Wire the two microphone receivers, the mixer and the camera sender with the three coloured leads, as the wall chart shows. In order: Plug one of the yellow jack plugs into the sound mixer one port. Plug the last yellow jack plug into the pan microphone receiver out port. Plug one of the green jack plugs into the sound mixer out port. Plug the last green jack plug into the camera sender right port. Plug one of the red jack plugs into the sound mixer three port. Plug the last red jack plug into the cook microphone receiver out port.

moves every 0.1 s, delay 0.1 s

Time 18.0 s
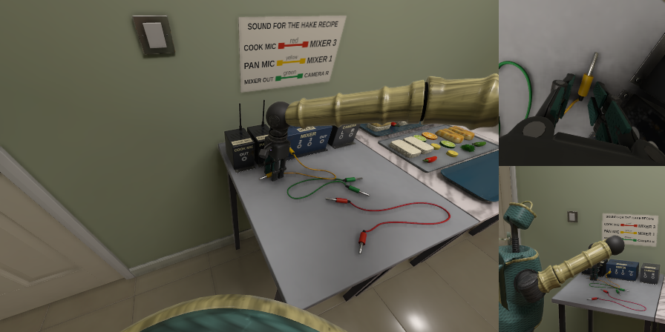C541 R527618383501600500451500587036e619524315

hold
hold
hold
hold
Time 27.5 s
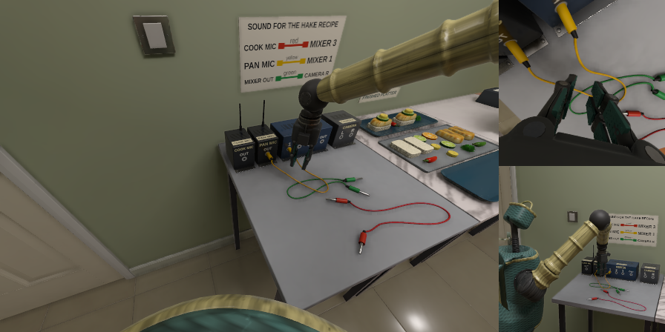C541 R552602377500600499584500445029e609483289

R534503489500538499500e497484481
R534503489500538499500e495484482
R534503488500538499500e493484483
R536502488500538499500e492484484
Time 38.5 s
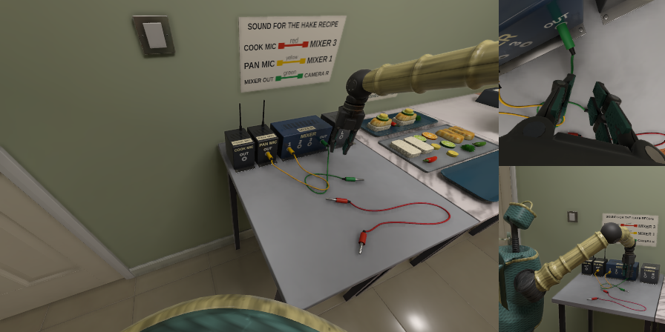C541 R592601397498600495589499454035e626498292

R502503480501535499500e494479484
R502503479501535498500e492479485
R502504479501534498500e489478486
R502504478500534499500e485477486
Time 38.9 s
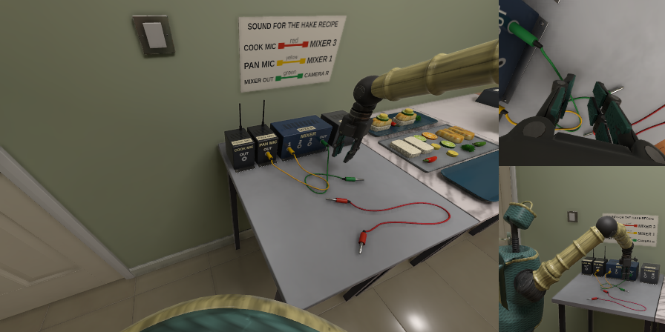C541 R593603388498600498554500416035e622489286

R503504477500535499500e483477487
R503504477500533498500e482478487
R503504477500529498500e482480489
R502503481500522499500e486485491
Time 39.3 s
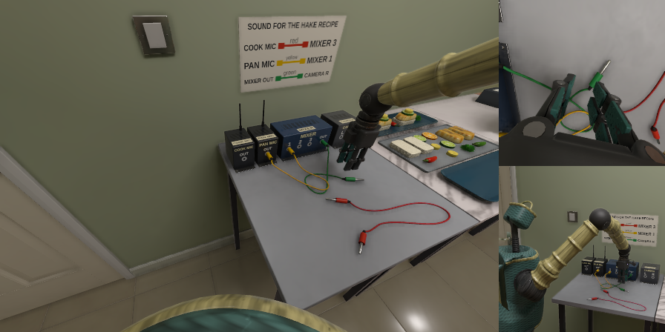C541 R594605378500600500507500400035e615479280

R501501491500511500500
R500500498499503500500
hold
hold
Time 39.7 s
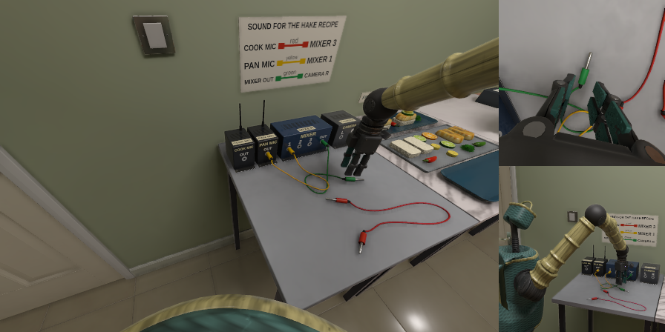C541 R595606374500600499491499400035e613477279

R500509501500500500495
R501519501
R501525501
R501523501e501509511
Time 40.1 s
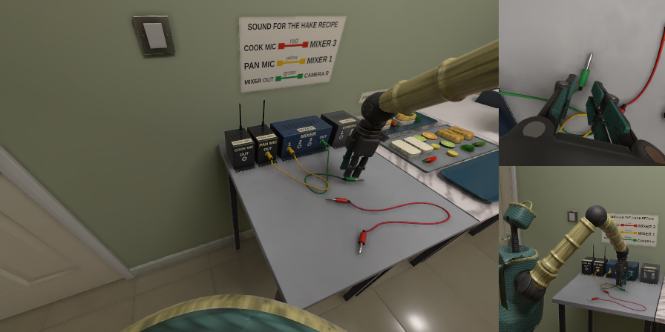C541 R595611375500600499491499400030e613480283

R500518500e502508509
R499512499e501505506
R499507499e500502503
Re499500500
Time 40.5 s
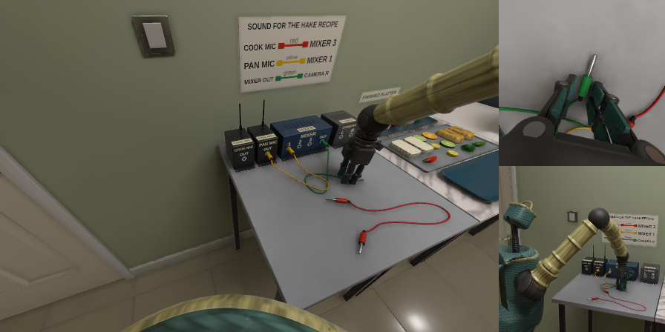C541 R595618375500600499491499400030e613482286

hold
hold
R500501499500500500470
hold
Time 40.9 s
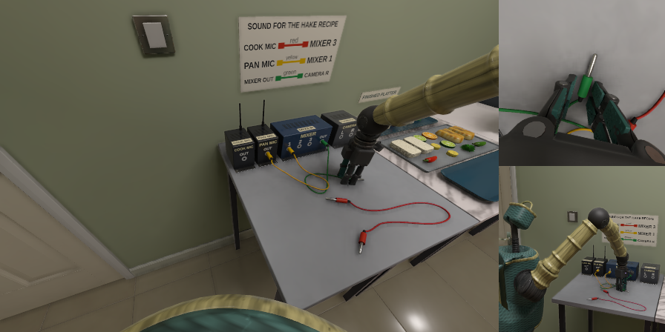C541 R595618375500600500491500400029e613482285

hold
R499500500
hold
hold
R501490502
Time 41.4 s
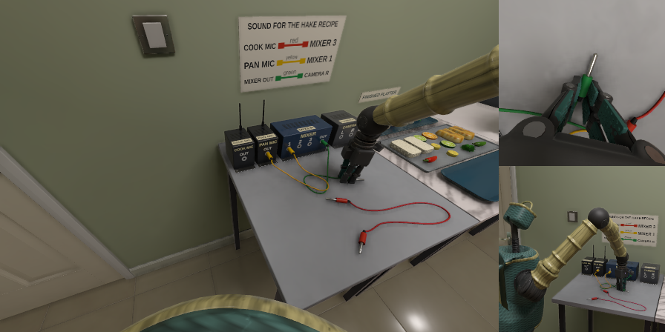C541 R595618375500600500491500400014e613482285

R504479504500497500500
R508470508500486500500e516500487
R512468512500474500500e525507487
R519475517500469500500e528514493
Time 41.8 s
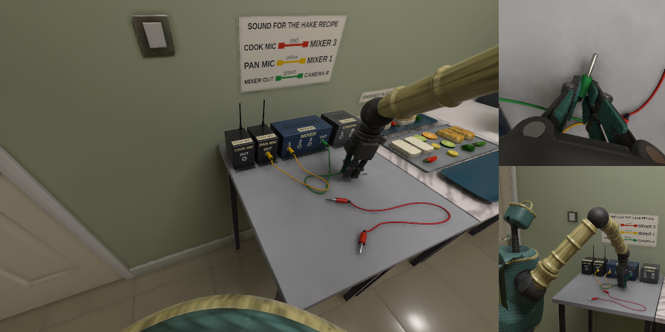C541 R598609377500600500506500400014e619482281

R522484521500468500500e527519500
R522491523500467500500e525523505
R521496523500467500500e522525507
R521499522501468500500e520525508
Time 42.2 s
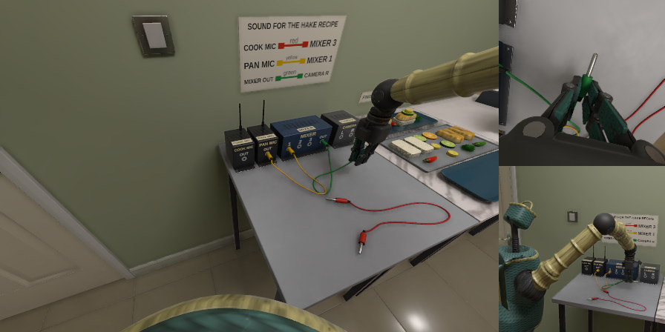C541 R607602386500600499552499415014e629491282

R522500521501468499500e519525508
R521500521501467499500
R521500521500467500500
R521500522500467500500
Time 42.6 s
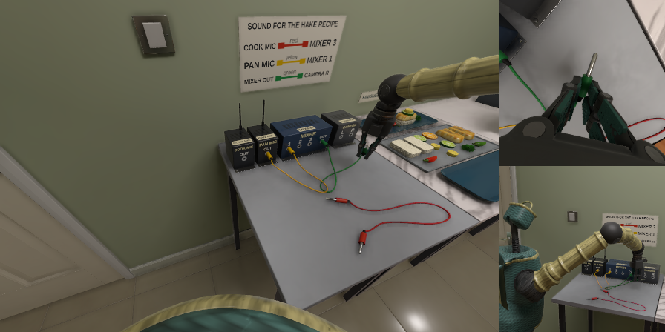C541 R616602396500600500586500450014e636502286

R521500523501468500500e511524511
R522501523501468500500e510525512
R522502524501467500500e506525514
R519507528501467500500e501528520
